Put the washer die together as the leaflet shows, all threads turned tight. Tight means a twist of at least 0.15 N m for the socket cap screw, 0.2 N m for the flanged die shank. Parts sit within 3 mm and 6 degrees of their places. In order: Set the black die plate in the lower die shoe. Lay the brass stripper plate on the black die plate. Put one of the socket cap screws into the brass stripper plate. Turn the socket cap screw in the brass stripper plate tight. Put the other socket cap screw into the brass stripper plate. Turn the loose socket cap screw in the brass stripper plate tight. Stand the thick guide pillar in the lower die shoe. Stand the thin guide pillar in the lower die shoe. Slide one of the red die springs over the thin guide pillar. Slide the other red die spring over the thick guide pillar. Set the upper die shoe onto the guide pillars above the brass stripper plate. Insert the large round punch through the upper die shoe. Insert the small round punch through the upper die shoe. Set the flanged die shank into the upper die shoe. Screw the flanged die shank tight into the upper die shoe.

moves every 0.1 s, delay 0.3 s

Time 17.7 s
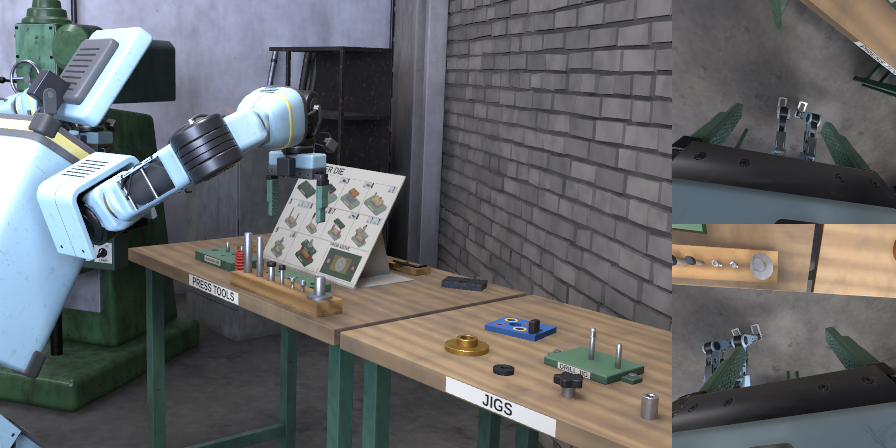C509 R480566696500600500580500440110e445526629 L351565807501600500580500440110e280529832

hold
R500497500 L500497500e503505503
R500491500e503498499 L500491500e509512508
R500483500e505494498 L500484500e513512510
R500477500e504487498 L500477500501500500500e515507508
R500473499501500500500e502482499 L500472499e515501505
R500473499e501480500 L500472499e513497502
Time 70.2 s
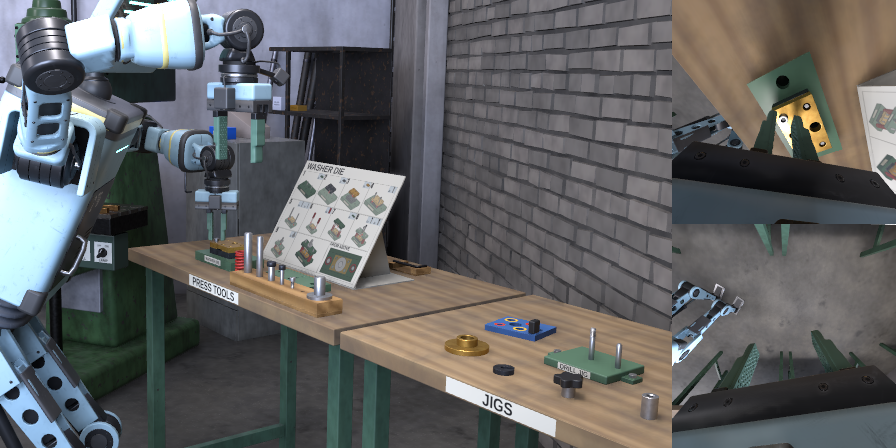C509 R457532640500600499578500437074e384490618 L424606846500600499600500507021e363541892

L500500500501441500500
L500499500500442500500
L499501500500441500500
L500500500500440500500
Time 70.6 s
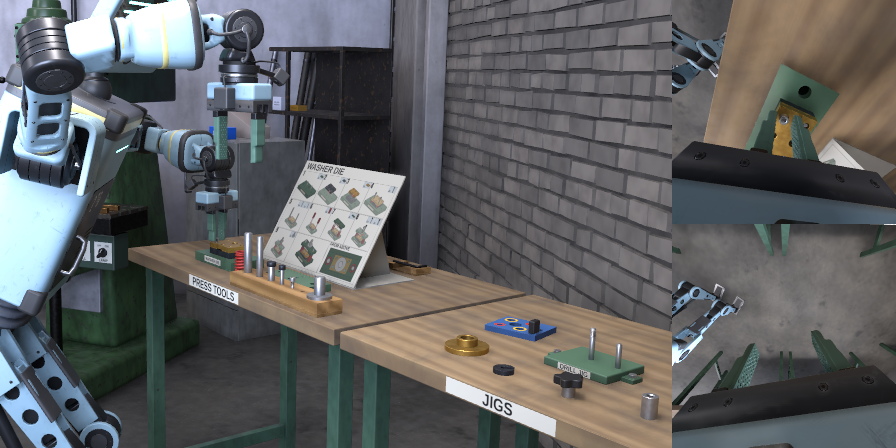C509 R457532640500600499578500437074e384490618 L424606846500600500557500582021e363540892

L500500500500441500500
L500500500500440500500
L500500500500440500500
L500500500500441500500
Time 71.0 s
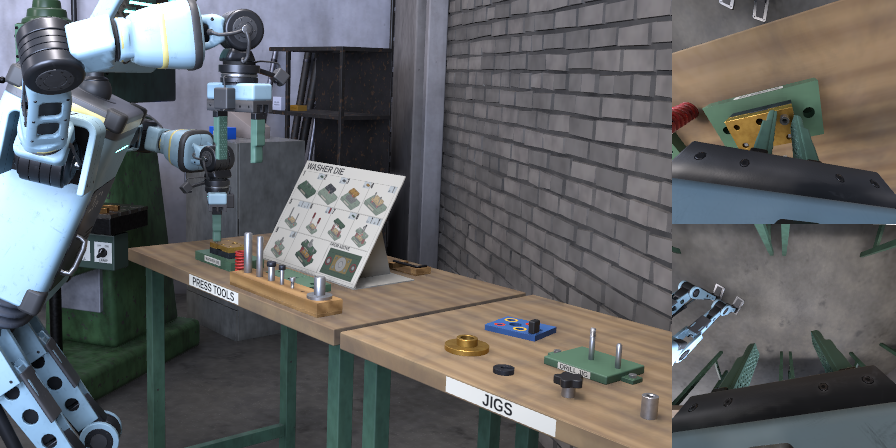C509 R457532640500600499578500437074e384490618 L424606846500600500473500596021e363540892

L500500500500441500500
L500500500500441500500
L500500500500441500500
L500500500500449500479
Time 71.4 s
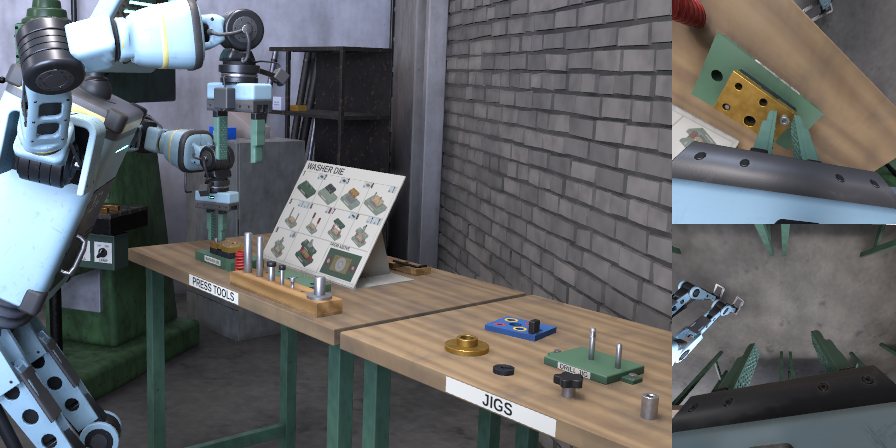C509 R457532640500600499578500437074e384490618 L424606846501600499408501539021e362541892

L500500500500490500500e502497501
L500500500500535500500
L500500500500555500500
L500500500500559500500
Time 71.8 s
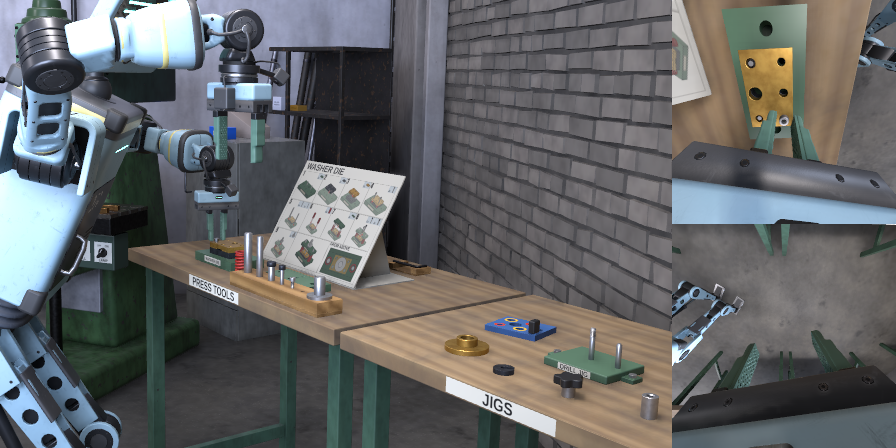C509 R457532640500600499578500437074e384490618 L424606846501600500410501457016e362541892

L501500500500560500500
L501500500500559500500
L501500500500559500500
L501500500500559500500
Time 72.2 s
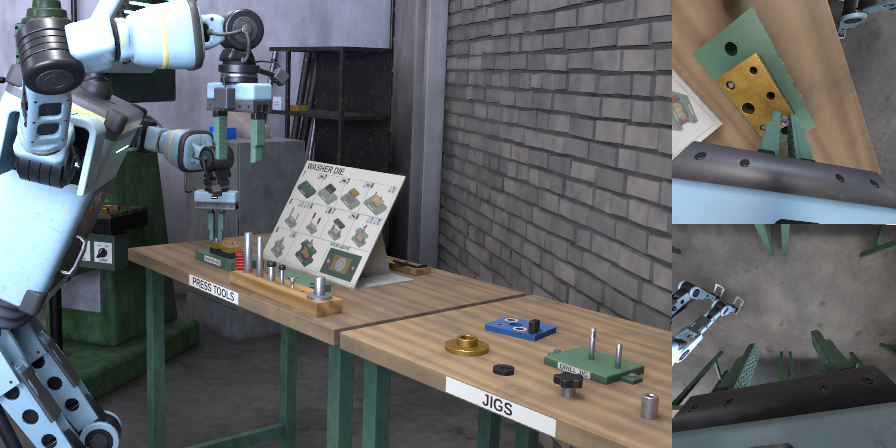C509 R457532640500600499578500437074e384490618 L424606846501600500403501523012e362540892

L501500500500560500500
L501500500500559500500
L501500500499559499500
L501500499499559499500
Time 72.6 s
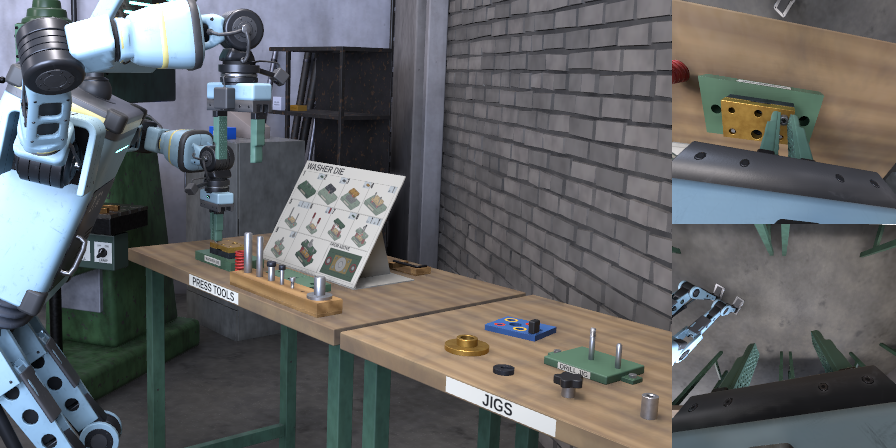C509 R457532640500600499578500437074e384490618 L424606846500600500456500590012e363541892

L501500499500559500500
L501500499500560500500e502497501
L501500499499560500500
L501500499499559500500
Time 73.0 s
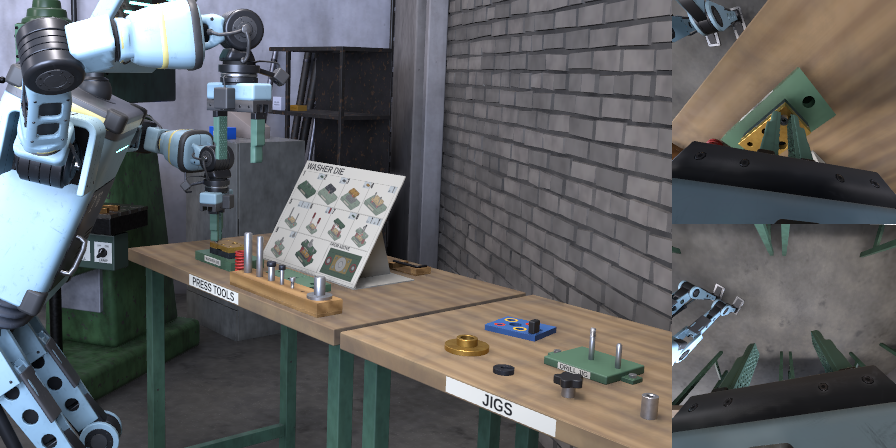C509 R457532640500600499578500437074e384490618 L424606846500600500542500591012e362541892

L501501499499559500500
L501501499500559500500
L501501499500559500500
L501501499499559500500
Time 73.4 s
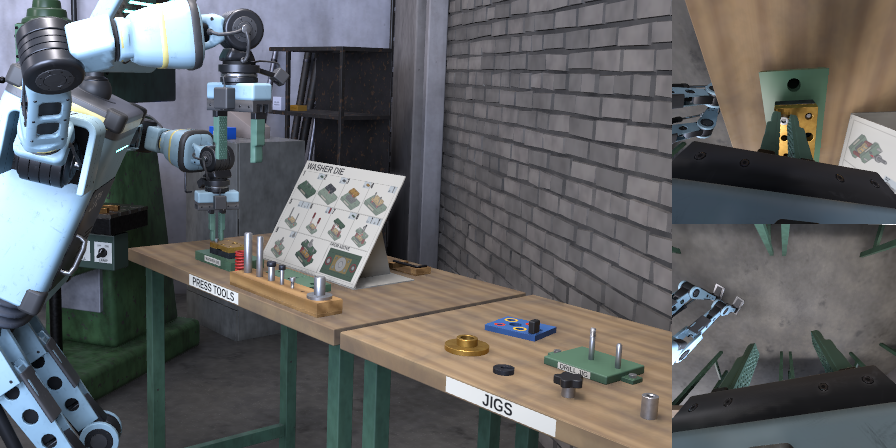C509 R457532640500600499578500437074e384490618 L424606846500600500597500524011e363540892

L501501499499559500500
L501501499500560500500
L501501499500559500500
L501501499499559500500
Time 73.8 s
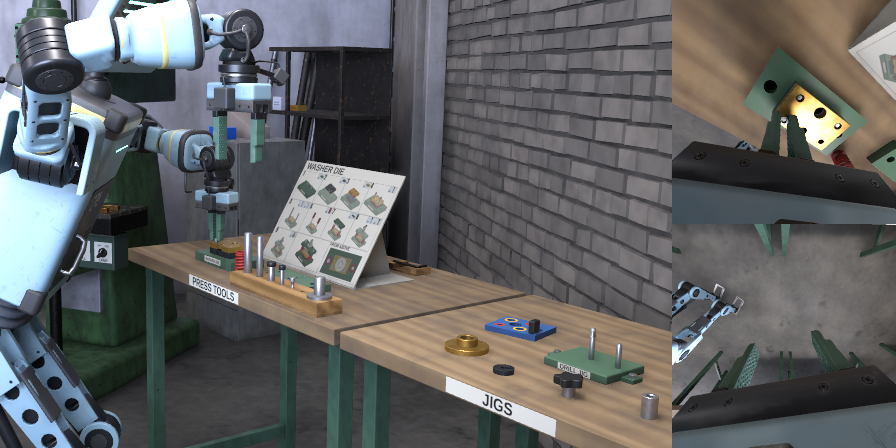C509 R457532640500600499578500437074e384490618 L424606846500600500580500440010e363540892

L501501499499560500500
L501501499500551500511
L501501499500510500500e502497501
L501501499500466500500
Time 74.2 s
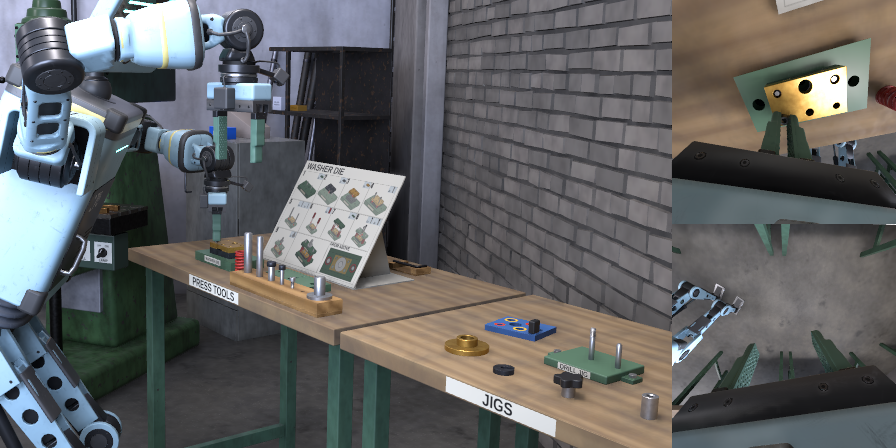C509 R457532640500600499578500437074e384490618 L424606846500600500504500400010e363541892

L500499500500445499500
L499500500500441500500
L500500500500441500500
L500500500500441500500
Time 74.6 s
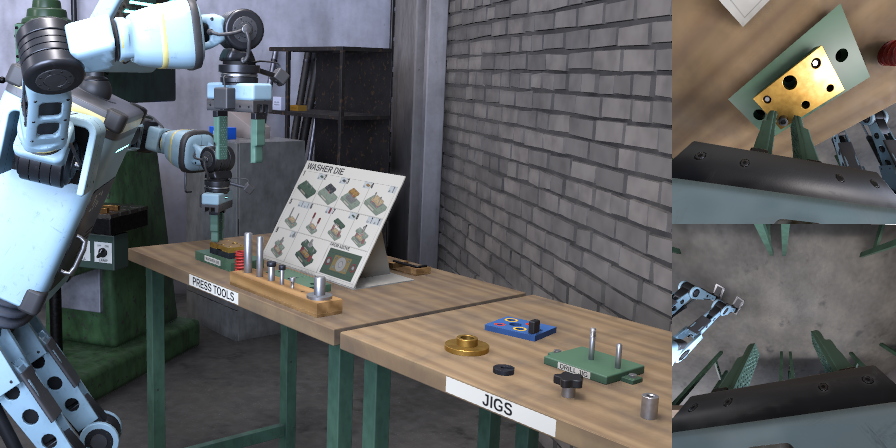C509 R457532640500600499578500437074e384490618 L425606846500600500487500401021e363540892

L500500500500441500500
L500500500500440500500
L500500500500441500500
L500500500500440500500
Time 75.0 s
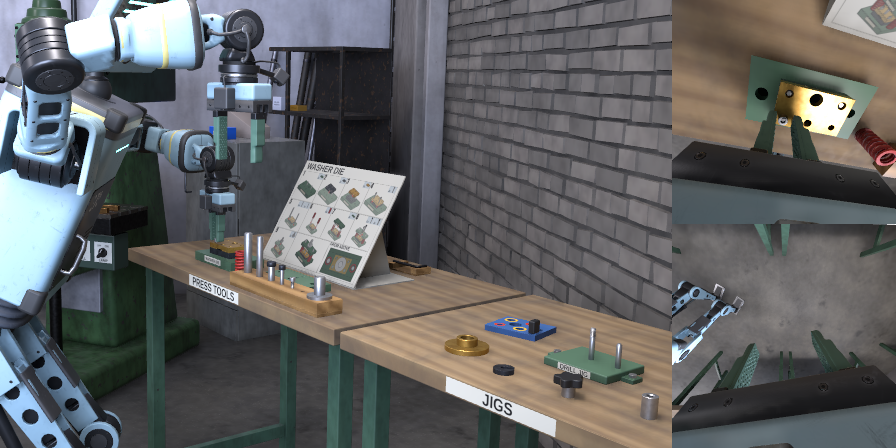C509 R457532640500600499578500437074e384490618 L424606846500600500568500427021e363540892

L500500501500440500500
L500500501500441500500
L500500500500441500500
L500500500500441500500e501497501
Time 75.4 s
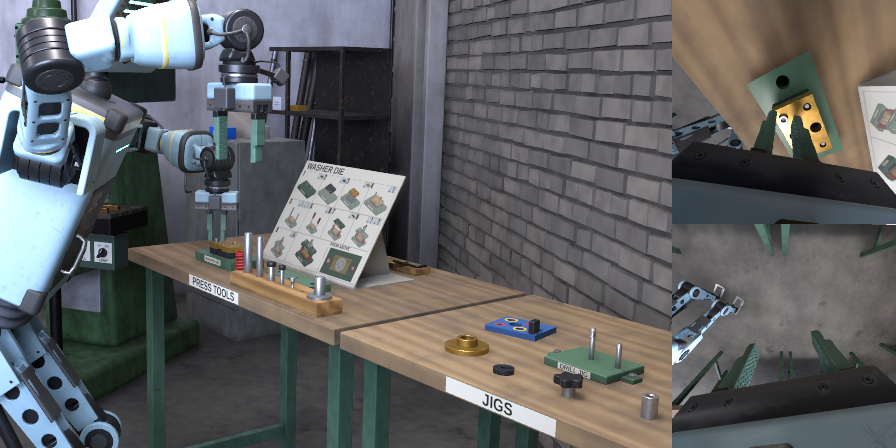C509 R457532640500600499578500437074e384490618 L424606846500600499600500507021e363541892

L500500500501441500500
L500500500501442500500
L499501499500441500500
L500500500500440500500
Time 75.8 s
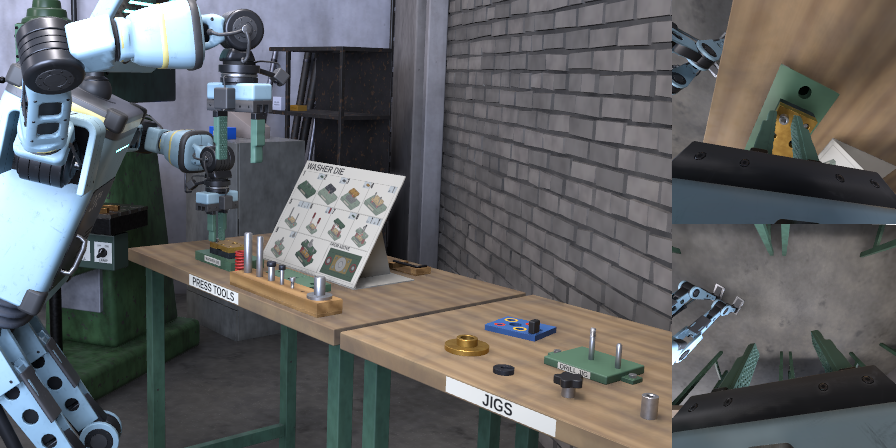C509 R457532640500600499578500437074e384490618 L424606846500600499557501582021e363540892

L500499500500440500500
L500500500500440500500
L500500500500441500500
L500500500500441500500
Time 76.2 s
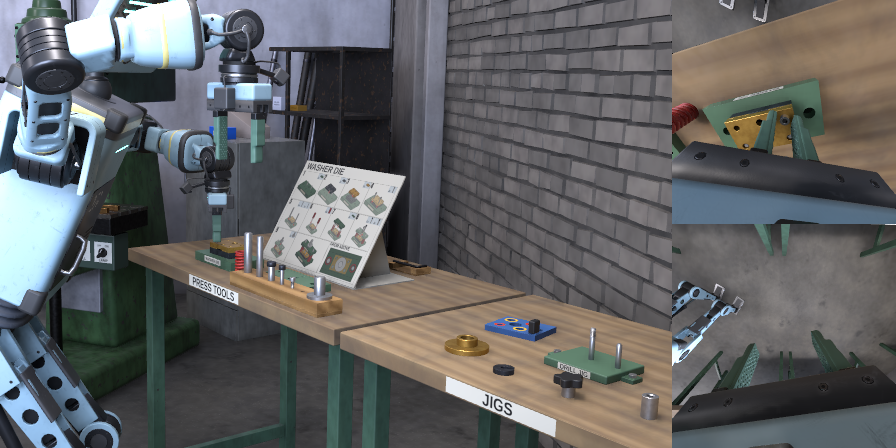C509 R457532640500600499578500437074e384490618 L424606846500600500473500596021e363540892

L500500500500441500500
L500500500500441500500
L500500500500441500500
L500500500500445501500e502498501
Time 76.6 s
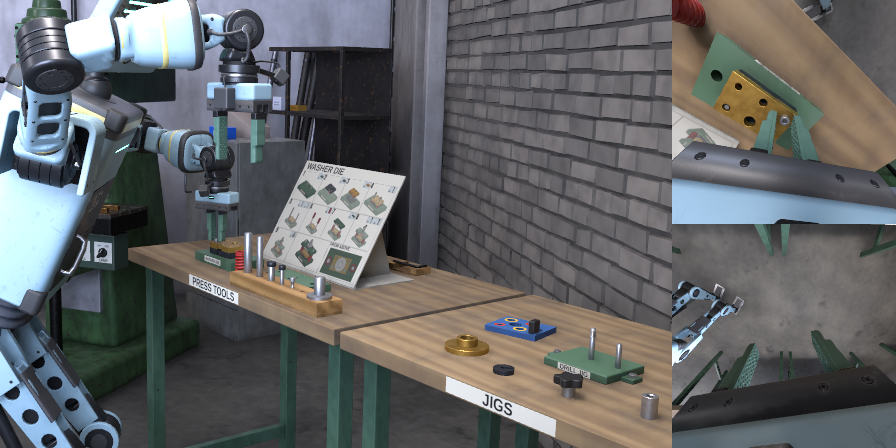C509 R457532640500600499578500437074e384490618 L424606846501600499408501539021e362541892

L500500500500466501500
L501500500500487500500
hold
hold
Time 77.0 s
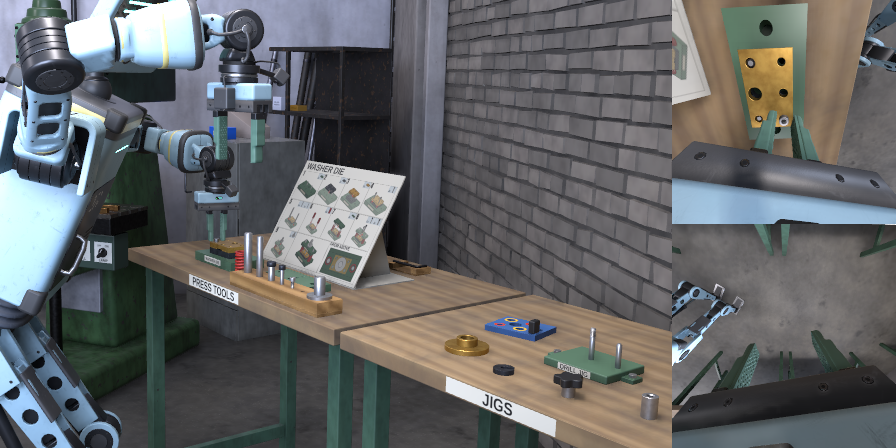C509 R457532640500600499578500437074e384490618 L424606846500600499410500456021e363541892

L500500500500525500479
L500500500500550500500
L500500500500558500500
L500500500500559500500
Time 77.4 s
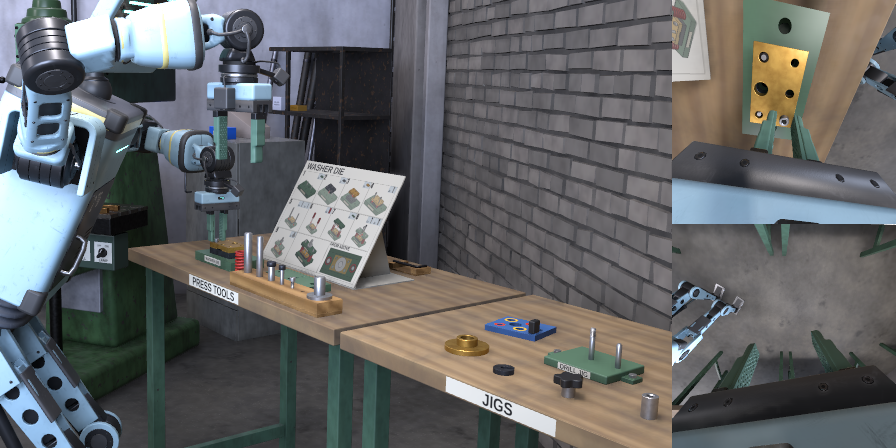C509 R457532640500600499578500437074e384490618 L424606846500600499416500446021e363540892

L501500500500560499500
L501500500500559499500
L501500500500559500500
L501500500500559500500
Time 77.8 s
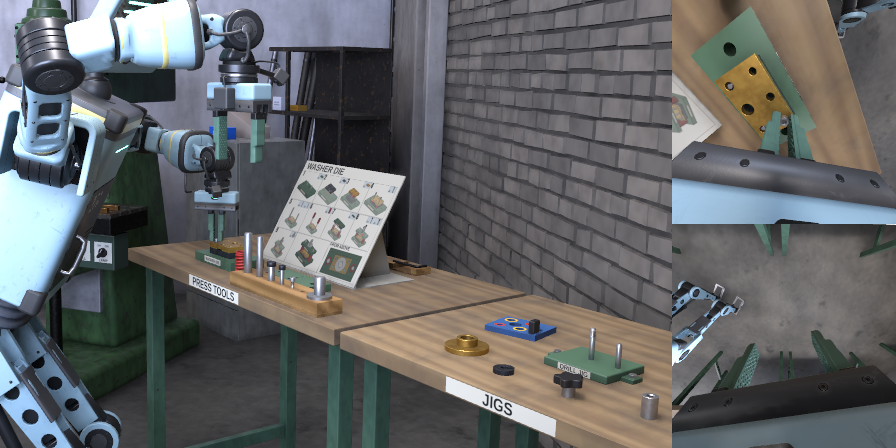C509 R457532640500600499578500437074e384490618 L424606846500600500403500523012e363541892

L501500500499559500500
L502500500499559500500e501496501
L502500500499559499500
L502500499499560499500
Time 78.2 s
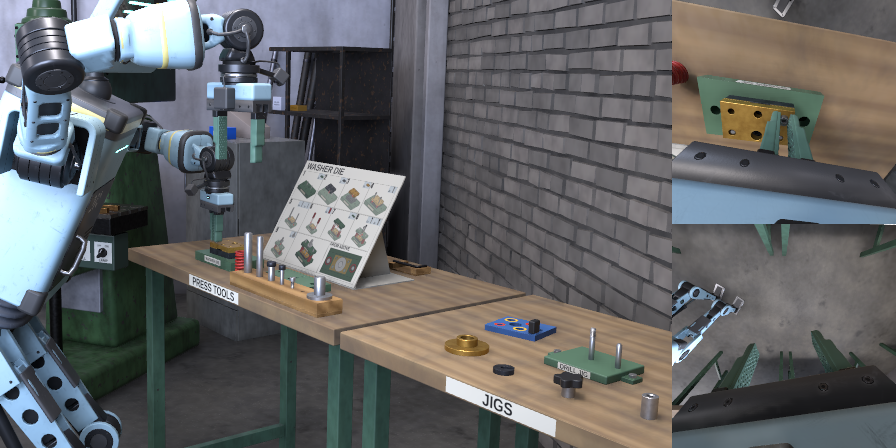C509 R457532640500600499578500437074e384490618 L424607846500600500456500590012e363541892

L502500499500560499500
L502500499499559499500
L501500499499559500500
L501500499499560500500
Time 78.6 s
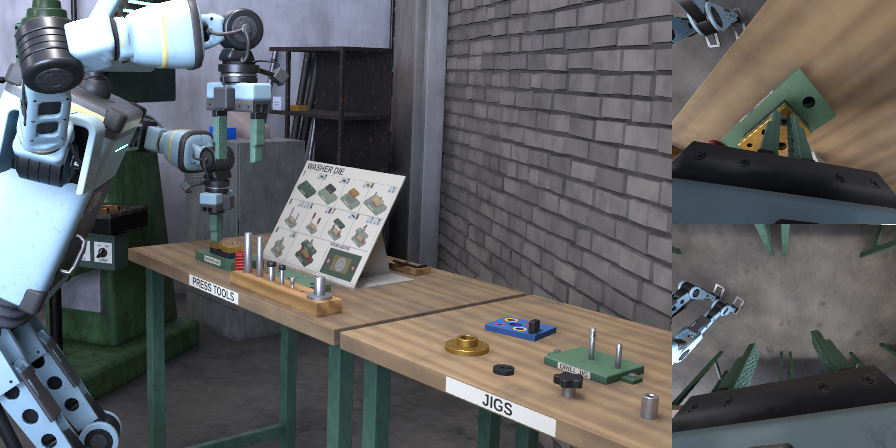C509 R457532640500600499578500437074e384490618 L424607846500600500542500591012e363540892

L501500498499560500500
L501500498499559500500
L501500498499559500500
L500500498499559500500
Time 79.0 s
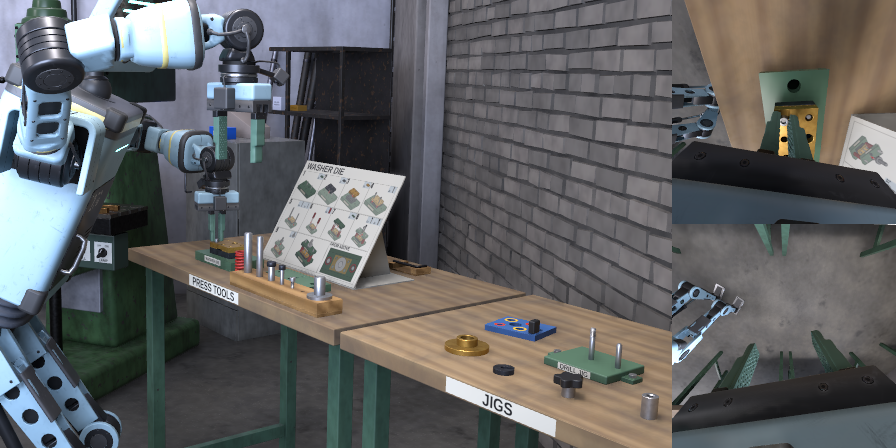C509 R457532640500600499578500437074e384490618 L424607846500600500597500524012e363540892

L500500498499559500500
L500500499499559500500
L500500499499559500500
L500500499500560500500
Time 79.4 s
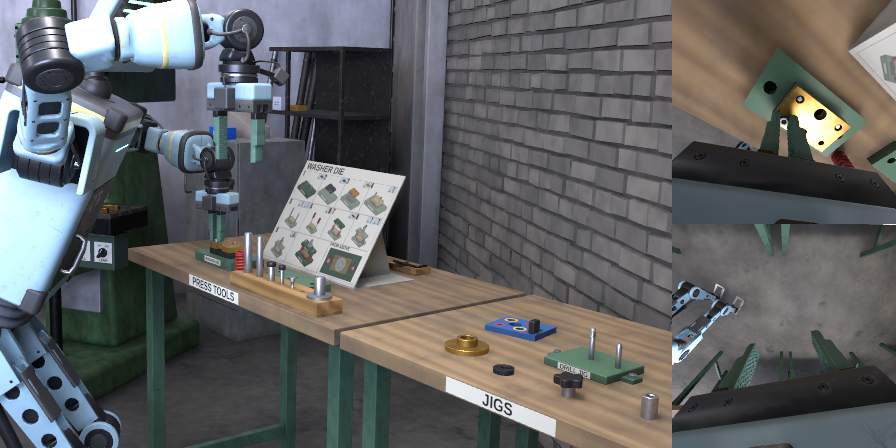C509 R457532640500600499578500437074e384490618 L424607846500600500580500440012e363541892

L500500499500559500500e502497501
L500500499500552500510
L500500500500511500500
L500500500500469500500
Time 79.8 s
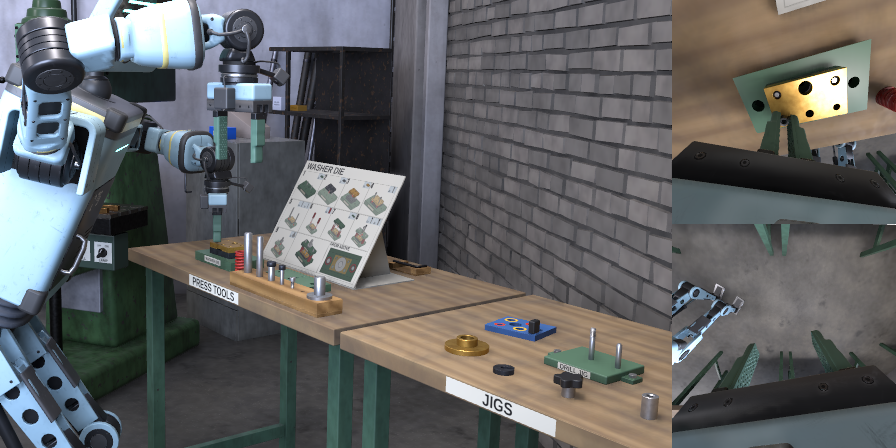C509 R457532640500600499578500437074e384490618 L424607846500600500504500400012e363541892

L500500500500449500500
L500500500500445500500
L500500499500445500500
L500500499500445500500
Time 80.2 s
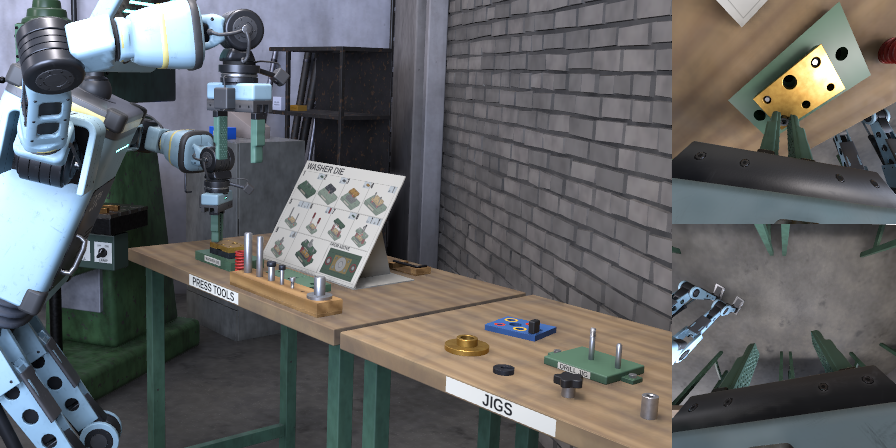C509 R457532640500600499578500437074e384490618 L424607846501600500484500401012e363540892

L500500500500445500500
L500500501500444500500
L499500500500445500500
L500500500500444500500
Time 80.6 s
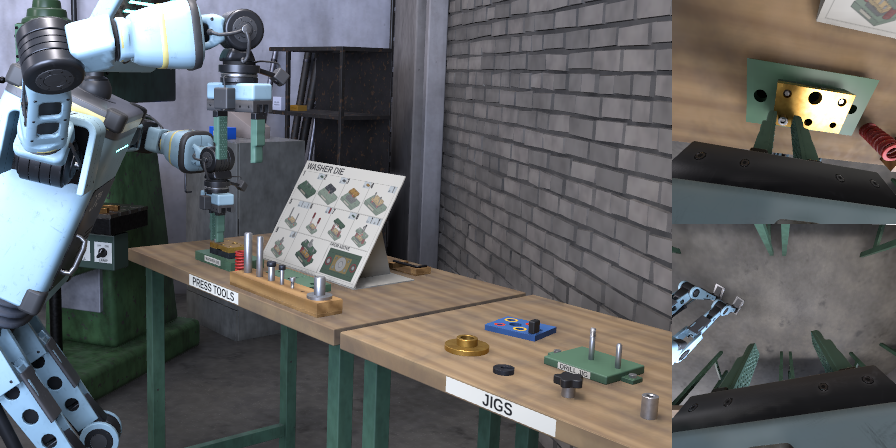C509 R457532640500600499578500437074e384490618 L424607846500600500562500421022e363541892

L500500500500445500500
L500500500500445500500
L500500500500445500500e501496501
L500500500500445500500
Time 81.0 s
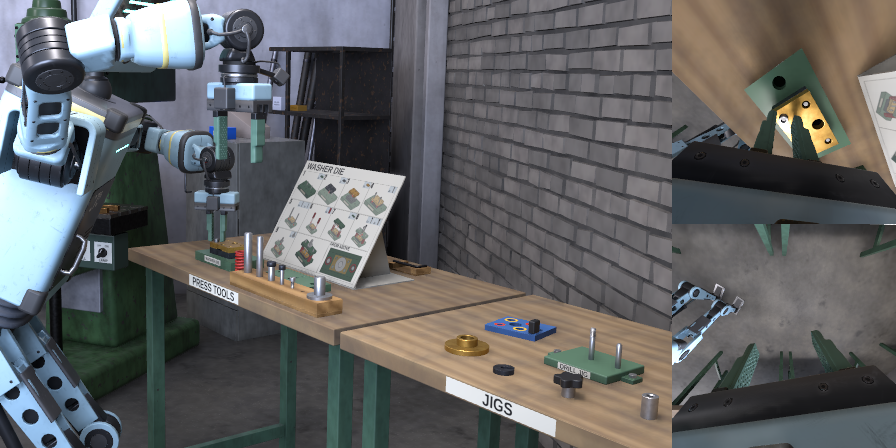C509 R457532640500600499578500437074e384490618 L424607846500600500600500493022e363541892

L501499500500445500500
L499501500500445500500
L500500500501444500500
L500500500500445500500
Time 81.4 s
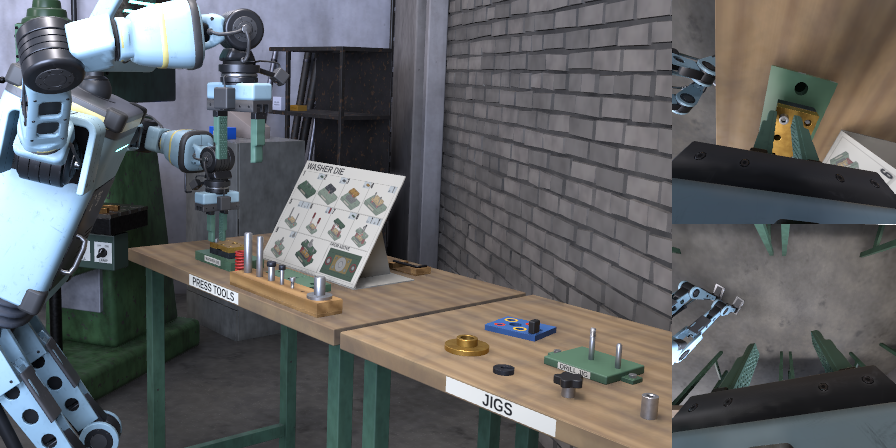C509 R457532640500600499578500437074e384490618 L424607846500600499572500569022e363540892

L500500500500445500500
L500500500500445500500
L500500500500444500500
L500500500500444500500
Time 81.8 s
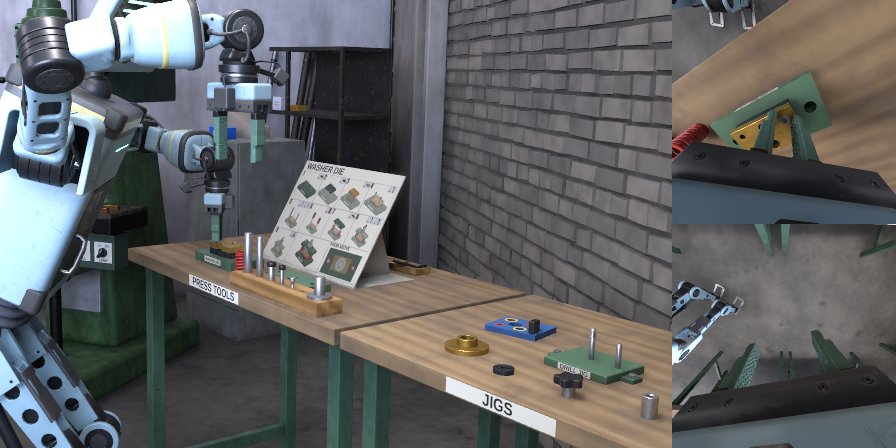C509 R457532640500600499578500437074e384490618 L424607846500600499498501600022e363540892

L500500500500445500500
L500500500500445500500
L500500500500444500500
L500500500500453501478
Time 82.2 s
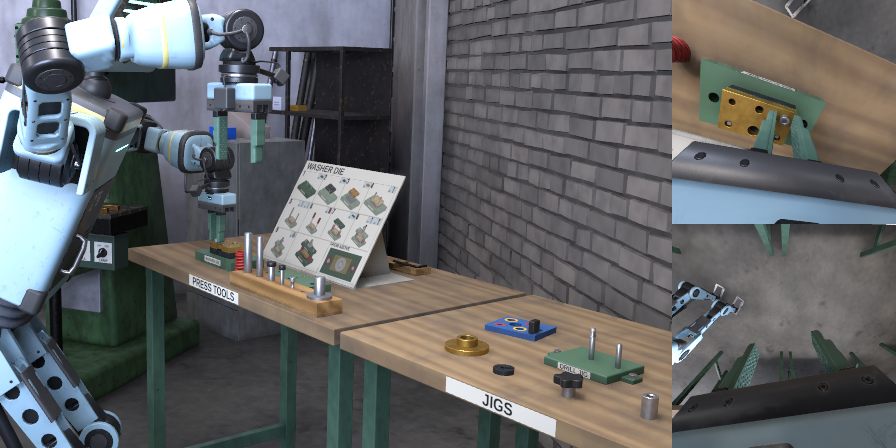C509 R457532640500600499578500437074e384490618 L424607846501600499425501566022e362541892

L500500500500490501500
L500500500500532500500
L501500500500551499500e502497501
L501500500500554500500
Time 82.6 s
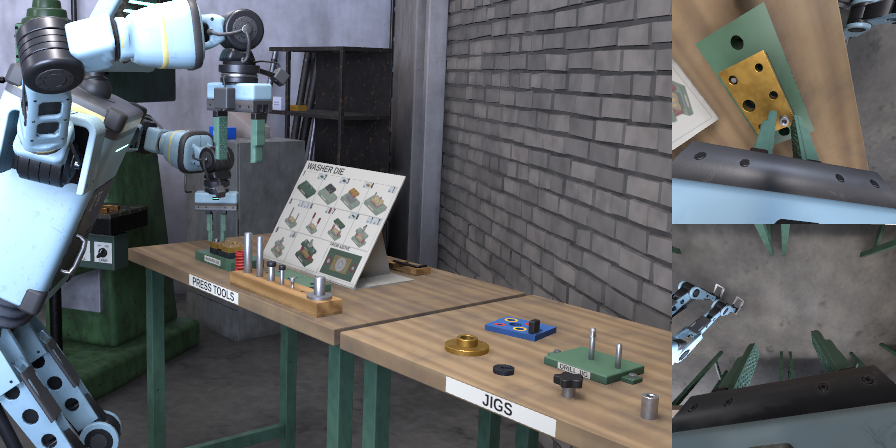C509 R457532640500600499578500437074e384490618 L424607846500600499400500493015e362541892

L501500500500557500500
L501500500500556499500
L501500500500555499500
L501500500499554500500
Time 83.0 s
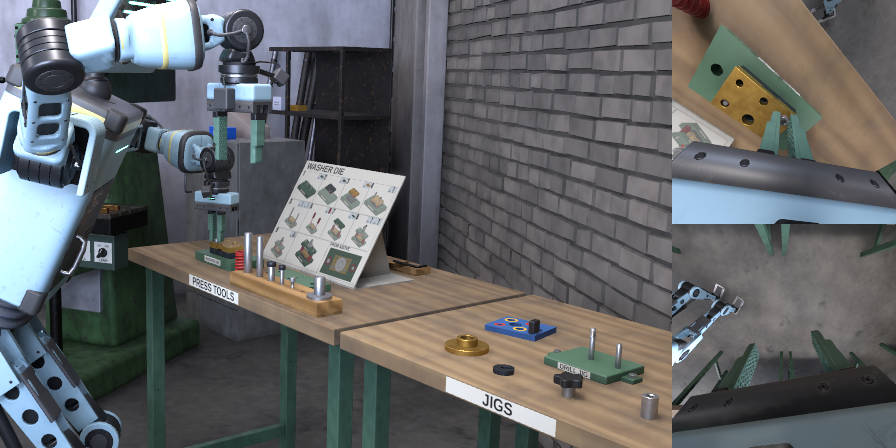C509 R457532640500600499578500437074e384490618 L424607846500600500414500552012e363540892

L501500500499555500500
L501500499500556499500
L501500499500555499500
L501499499499555500500
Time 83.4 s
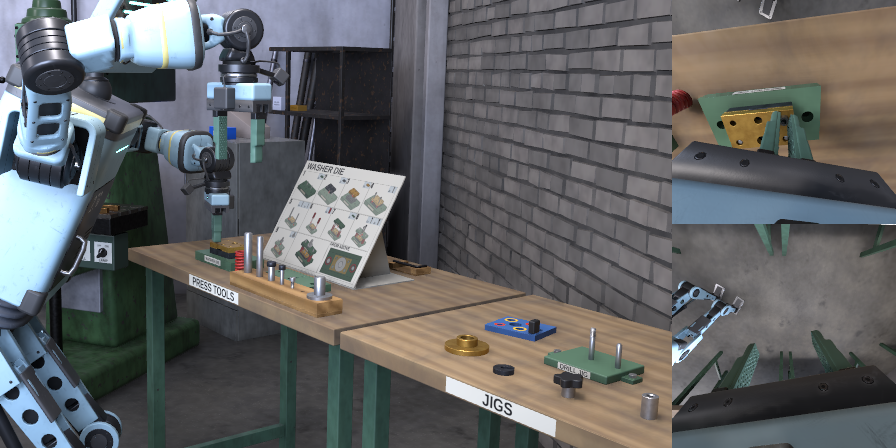C509 R457532640500600499578500437074e384490618 L424607846500600500480500598012e363541892

L501499499499554500500
L501499499499555500500
L501499499499555500500
L501499499500555500500e501498501
